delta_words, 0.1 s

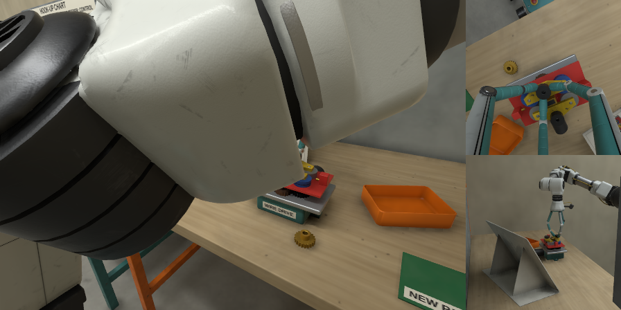R 101 255 480, 0 100 0, 0 0 100, 23, tips 0 -18 199, 16 9 199, -15 8 199. Base. Camera 1205, -2 42 90, 100 5 0

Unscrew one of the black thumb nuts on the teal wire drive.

R up 1 cw 11 open 2t500499500i501500500m499501500
